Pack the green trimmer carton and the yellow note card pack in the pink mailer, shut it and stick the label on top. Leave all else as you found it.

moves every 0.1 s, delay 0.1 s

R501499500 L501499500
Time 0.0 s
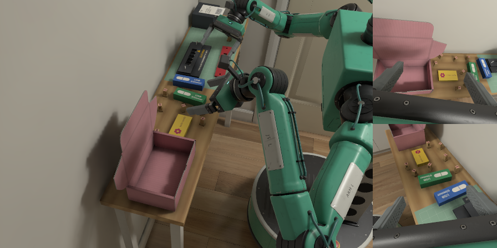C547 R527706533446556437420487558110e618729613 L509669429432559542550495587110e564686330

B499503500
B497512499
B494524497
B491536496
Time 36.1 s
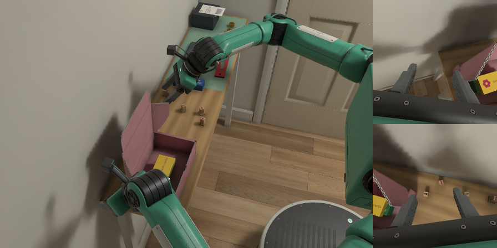C547 R481705469436577494488497599065e583683535 L453704373450577540565503576065e536692282

R501498484501495501500 L505497516499508501500
R501497485503489501503 L508497514498513503503
R500495485504484501500 L510495514497516503500
R499495484504483501500 L509495514497517503500
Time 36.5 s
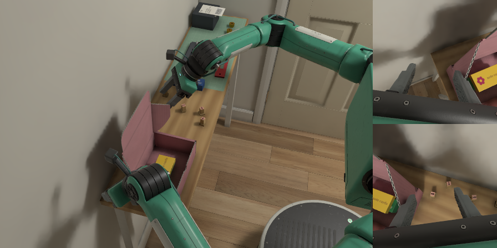C547 R481704462436577490478495597068e581683532 L455703379454576545575506566068e535692285

R498495487504483501500 L506495513497517504500
R498495490505483502500 L504496511497517504500
R497495492505483502500e498496498 L503495510497517504500
R496495492504482502500 L502495511497518504500
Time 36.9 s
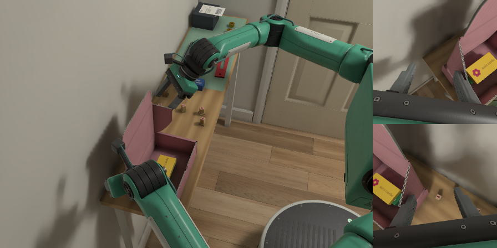C547 R480703457439577480455487588068e579682531 L457702384462577552588513545068e533692287

R496495492504482502500 L502494511497518505500
R496495491505482503500 L502495511497518505500
R496495491505482503500 L502495511498518505500
R496495491504483503500 L502495511498517505500
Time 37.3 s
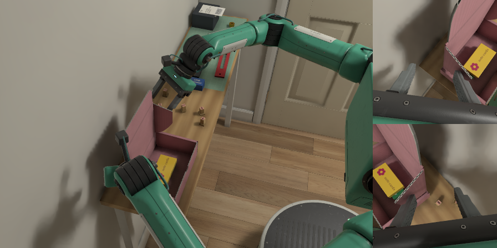C547 R477701454443577470434479572068e578681530 L457700388472577557596521520068e531691291

R497496492504483503500 L502495510498516505500
R497496493504484503500 L503496509498516505500
R497496493505484503500 L503496509498516505500
R498496493505485503500 L503496509498515505500
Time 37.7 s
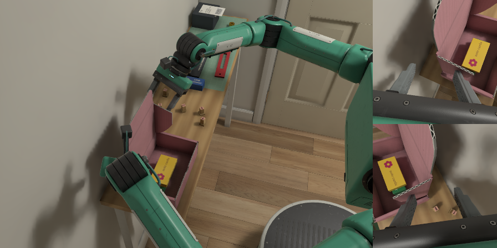C547 R475700450449577462419473553068e576680527 L458699392481577561596528495068e528691295

R498496493504485503500 L503496508497515505500
R499497494504485503497 L503497507497515505497
R499498494504485502500 L503498507498515505500
R500498495504486502500 L503498505498514504500
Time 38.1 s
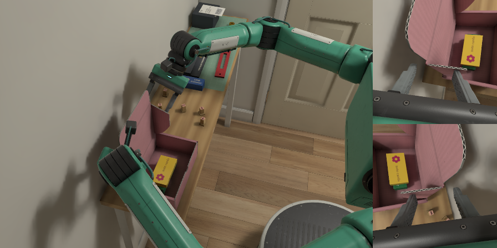C547 R474699448455578457411466531065e573680524 L458698395489578561590534473065e526690300

R501498494504486503500 L505498505498514504500
R504499493504486503500 L507499505498514505500
R506501493504486503500 L509501504498514505500
R508502493504487503495 L511502502498513504495
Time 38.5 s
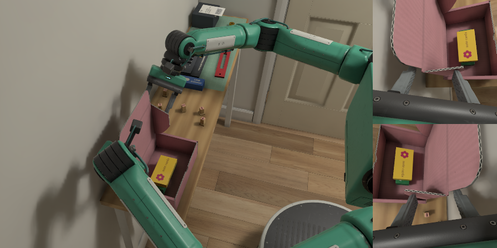C547 R475699445462580453408462510065e571680521 L460698397496579561580539454065e524690303

R510503493503487503500 L512503502498513504500
R510503494503488502500 L513504501499512504500
R507502497502492501500 L509502501499508502500
R503500499
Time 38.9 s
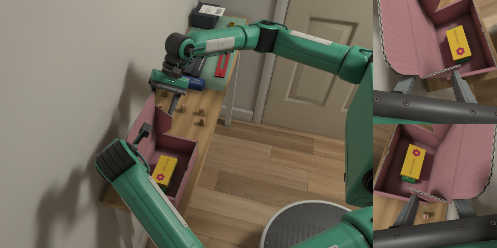C547 R478700442468581451409459491060e570681520 L465699397503581559568542440060e524690304

hold
hold
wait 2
R510505498499500501493 L510505498501500500493
R518511495499500501488 L518511495501499501488
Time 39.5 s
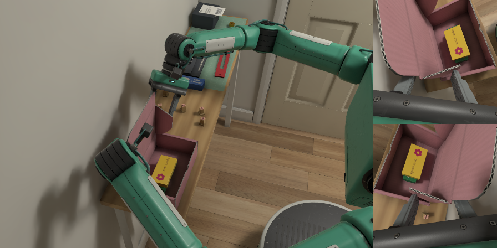C547 R478700442469581451410459490060e570681520 L465699397504581558567541439060e524690304

R521515495499499501500 L522514494501499501500
R519514495499499501496 L520514495502499500496
R515515497 L515515495501500500500
R513515498500500501497 L512515495501500501497
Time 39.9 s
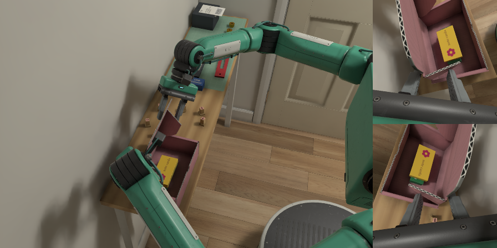C547 R485706440467580449410457489045e574685525 L472705395502580560568543440045e528694296

R512516499501500503500 L511515496501500503500
R511515499502500505496 L510514497502500505497
R509513499502500507500 L508511497502500508500
R508512500503501509496 L506509497503499510496
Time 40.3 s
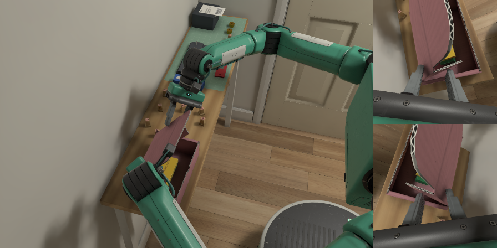C547 R490712439464579450413453489039e577689528 L477711393499579562566547441039e533698290

R507511501504501512500 L505508497504499513500
R507509501505501514495 L505508497504499514495
R507510501505500514500 L506508497504500514500
R507510500504499512494 L506508498504501513495
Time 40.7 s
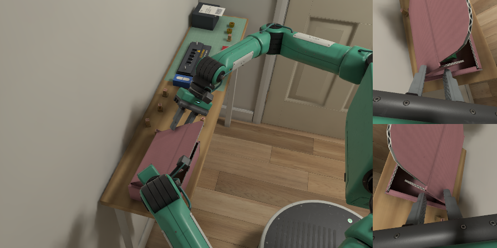C547 R493716439450574455422439487032e582692532 L479715391485574565557561445031e539701282

R507510501504498512500 L506508498504501512500
R506508501503498510509e507506505 L505506498503502509510
R500499501500499499500 L500497501500501499500e497498502
R493487502497500488514 L494487503496500488510
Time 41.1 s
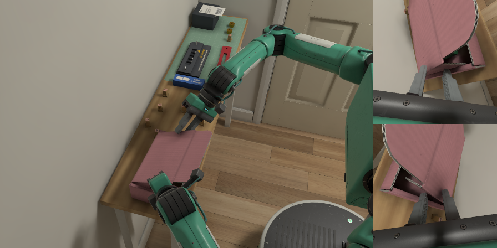C547 R495720439439567457433428482033e586695536 L481719390474567570545572447036e545703276

R489480503496500483500 L490480504494501484500
R491481506497498483507 L490481502493502484508
R493479512496497485500 L488480496494502486500
R494481517496498488500 L487482491496502488500
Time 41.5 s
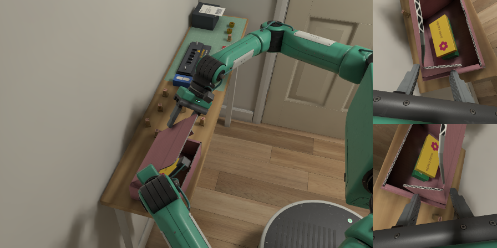C547 R491714441454576454420442484054e581689532 L477713391489576564557558442054e537699284

R497488512 L492488493498501493500
R499496504499500498500 L498495497
R501499501500500500500
hold
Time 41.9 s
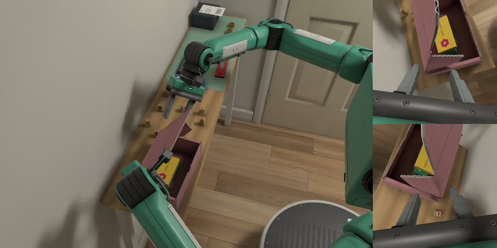C547 R490709445464579450414451485054e580686531 L473708388499579562562549438054e533696289

R502499501500500500540 L501499500500500500540
R503497503499501497540 L500498499500498497540
R504494505498502494540 L499496497500496495540
R506489505496503491525 L498495496501496493531
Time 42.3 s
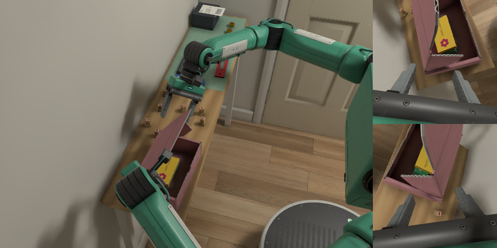C547 R490709446465579450413452485086e580686531 L473708388499579562563548439077e533696289

R507486502495504489500 L498495495501495492500
R508481498494505486500 L496495497501494491500
R508478495494506484500 L494494499500493490500
R508477493493506483500 L491493501501492487500
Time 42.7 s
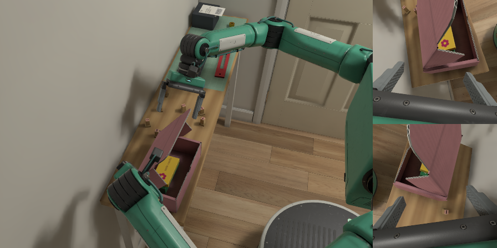C547 R492704447475580446406466493110e579683530 L471706386503578563573541445108e532695290

R508477491493506483500 L490492502501491486500
R507477490493506483500 L489493504501491486500
R506477488492506483500 L489493504501490486500
R505478488492506483500 L490494505501490485500
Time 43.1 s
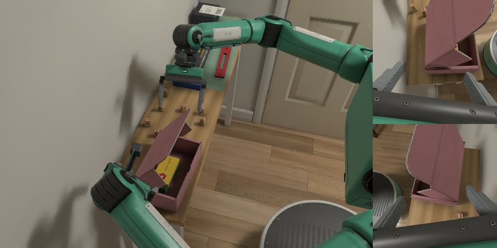C547 R495694443490579439401490504110e575679526 L466704386511576564585526455108e528694295

R505478487493506483500 L490494506501490485500
R504478486493506483500 L490494508501491485500
R503479484493506483500 L490494508501491486500
R503480484493506483500 L492495509501491487500
